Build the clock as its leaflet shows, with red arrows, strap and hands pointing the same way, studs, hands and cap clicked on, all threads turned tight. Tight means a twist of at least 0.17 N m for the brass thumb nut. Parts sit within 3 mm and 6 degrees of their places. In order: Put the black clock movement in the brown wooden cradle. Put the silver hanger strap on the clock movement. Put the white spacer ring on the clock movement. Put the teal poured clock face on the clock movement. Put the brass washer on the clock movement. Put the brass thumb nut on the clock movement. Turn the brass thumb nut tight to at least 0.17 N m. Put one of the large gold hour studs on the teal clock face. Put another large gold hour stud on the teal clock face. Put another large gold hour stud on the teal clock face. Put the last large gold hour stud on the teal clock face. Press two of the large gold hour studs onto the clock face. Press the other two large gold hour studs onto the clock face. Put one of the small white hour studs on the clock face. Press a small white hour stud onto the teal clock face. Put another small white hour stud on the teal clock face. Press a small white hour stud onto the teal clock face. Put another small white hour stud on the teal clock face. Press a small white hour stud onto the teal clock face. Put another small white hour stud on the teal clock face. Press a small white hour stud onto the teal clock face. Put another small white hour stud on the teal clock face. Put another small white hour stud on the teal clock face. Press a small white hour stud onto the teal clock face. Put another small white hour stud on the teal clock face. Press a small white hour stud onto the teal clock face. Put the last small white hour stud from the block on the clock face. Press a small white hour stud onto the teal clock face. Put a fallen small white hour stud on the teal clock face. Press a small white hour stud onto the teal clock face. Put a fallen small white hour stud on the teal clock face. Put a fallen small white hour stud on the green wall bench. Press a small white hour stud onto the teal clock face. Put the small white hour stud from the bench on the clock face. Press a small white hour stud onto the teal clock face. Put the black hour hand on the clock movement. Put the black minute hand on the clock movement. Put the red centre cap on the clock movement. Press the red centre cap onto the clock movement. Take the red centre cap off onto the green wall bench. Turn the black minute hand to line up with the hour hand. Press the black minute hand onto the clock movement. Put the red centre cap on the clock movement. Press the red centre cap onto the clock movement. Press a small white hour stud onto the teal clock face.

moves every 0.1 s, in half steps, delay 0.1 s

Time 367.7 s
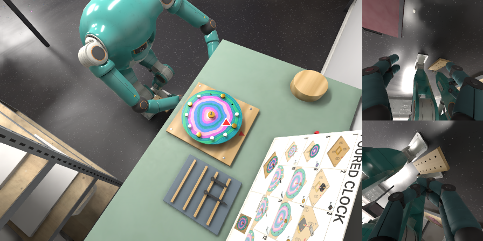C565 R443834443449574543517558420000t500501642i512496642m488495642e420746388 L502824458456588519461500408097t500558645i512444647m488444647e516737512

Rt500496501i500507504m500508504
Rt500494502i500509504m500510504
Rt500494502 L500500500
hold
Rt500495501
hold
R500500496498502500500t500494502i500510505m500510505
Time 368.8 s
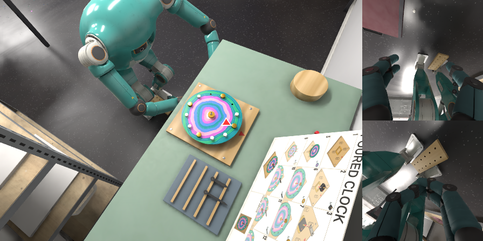C565 R442833437452576543507552415000t500497640i512498640m488497640e417746383 L502824458456588519461500408097t500558645i512444647m488444647e516737512

R489486406472552510500t500481503i500522504m500523504 L476508496498502498500
R489486402474554510500t500494500m500508500 L450516491496506496500
R489484402476554510500t500499500i500503500 L426524487494510494500
R487486404476554510500t500501500m500499500 L414530485494512492500
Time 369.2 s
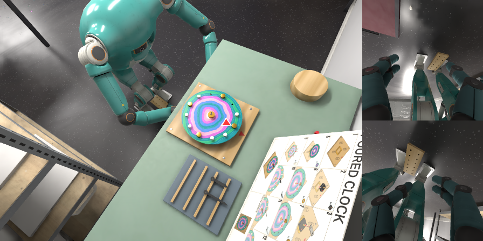C565 R440830417463582543469533411040t500471645i512528647m488528647e407740368 L495827457459589518458499409097t500558645i512444647m488444647e514739512

R487486404478554512500i500499499m500499500 L408534485494512492500
R489486406480554510500t500502500 L408532483494512490500
R489488412484552510500i500499500m500499500 L408532483494512490500
R489488422486546508500i500499500 L406532483494512492500
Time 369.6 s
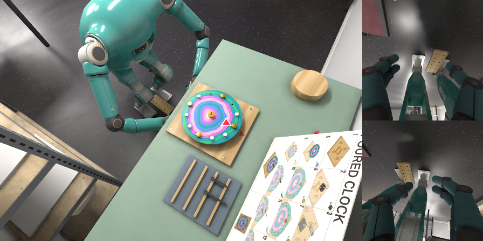C565 R437827396474587542433515427038t500472645i512527647m488527647e395733357 L475834454467593518450499413097t500558645i512444647m488444647e507745510

R493492444490534506500 L408532483494512492500
R497494464494522504500i500499500m500499500 L408532483494512492500
R498498482t500501501i500499500 L408534483494512492500
Ri500499500 L410536485494512490500
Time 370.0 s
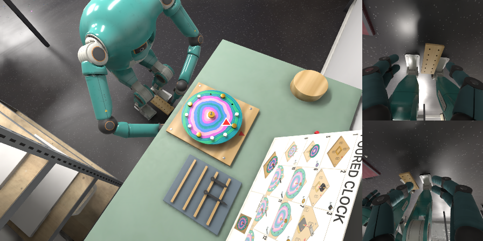C565 R436825386480588542418508443036t500473645i512526647m488526647e388729352 L455841450474595517442499418097t500558645i512444647m488444647e497752504

R500500500500500500500 L418538493494512490500
Rt500501500m500499500 L428544501496508492500
L446550509496504494500
L458552517494502494500
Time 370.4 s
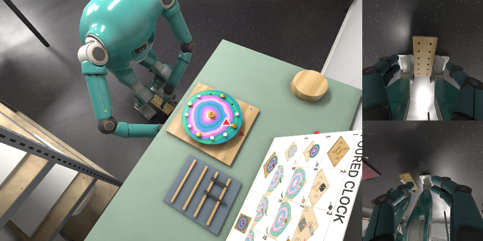C565 R436825385480588542418508444035t500474646i512525647m488526647e388729352 L439851449482597516436500423097t500558645i512444647m488444647e483758497

L466552521
L472550520496500496500
L478544518496500496500
L484532514496500496500
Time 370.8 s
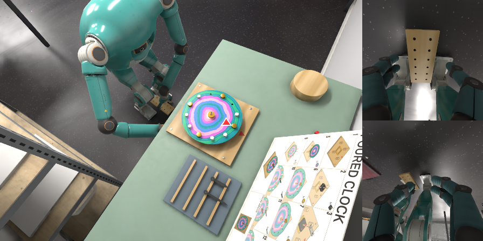C565 R436825385480588542418508444034t500474646i512525647m488525647e388729352 L432862453485598513436500423097t500558645i512444647m488444647e474760497

L490518508
hold
hold
hold
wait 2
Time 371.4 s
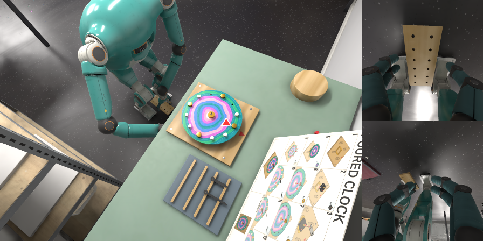C565 R436825385480588542418508444034t500474646i512525647m488525647e388729352 L430865455486598511436500423097t500558645i512444647m488444647e470761497

hold
R498500500
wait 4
Le518494482
Le529488466
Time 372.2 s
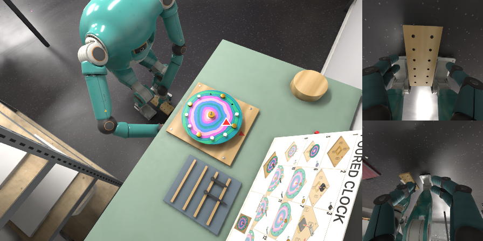C565 R436825385480588542418508444034t500474646i512525647m488525647e388729352 L430865455486598511436500423097t500558645i512444647m488444647e470761497

L502500502e529484462
Le523484464
L500500502e519484462
L500500502e517484460
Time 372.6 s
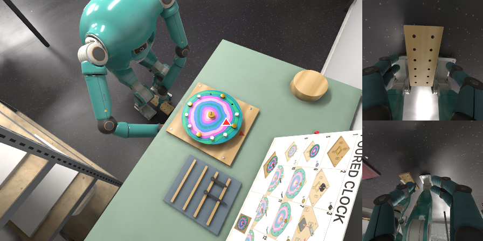C565 R436825385480588542418508444034t500474646i512525647m488525647e388729352 L430865455487599511436500423097t500558645i512444647m488444647e476758489

L502502502e513484458
L502512502e499488466
L504524502500500498500e482498482
L504532500498500496500
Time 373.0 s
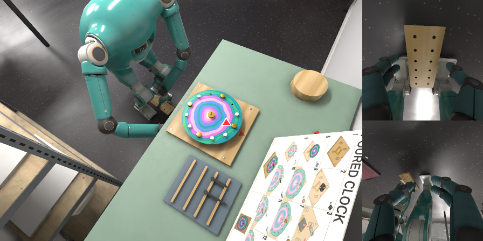C565 R436825385480588542418508444034t500474646i512525647m488525647e388729352 L430867455487599511436500423097t500558645i512444647m488444647e478755481

L504534502
L502526502498500498500
L500518500
L500510500
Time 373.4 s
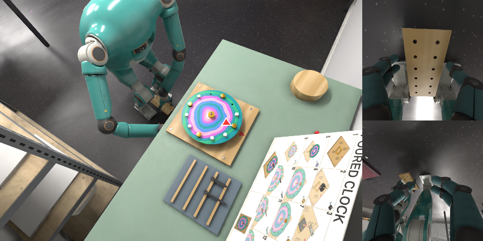C565 R436825385480588542418508444034t500474646i512525647m488525647e388729352 L431873455489599510436500423097t500558645i512444647m488444647e471756481

hold
hold
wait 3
L500502496498500496500
L502502492498500494500
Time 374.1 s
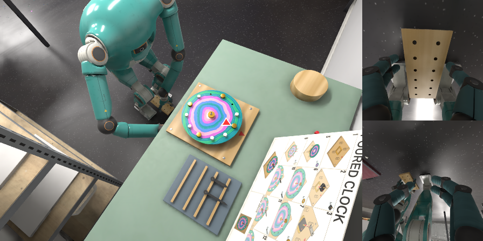C565 R436825385480588542418508444034t500474646i512525647m488525647e388729352 L431874455489599510436500423097t500558645i512444647m488444647e470757481

L500502490498500494500
L502502492498500494500
L500502496498500496500
hold
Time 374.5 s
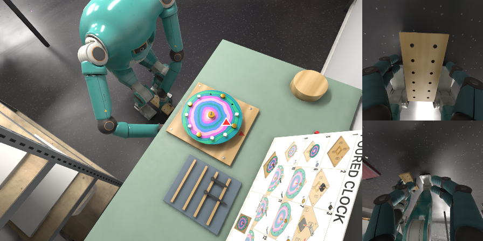C565 R436825385480588542418508444034t500474646i512525647m488525647e388729352 L431875454493599508436502423097t500558645i512444647m488444647e467757480

hold
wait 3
L498500502
hold
hold
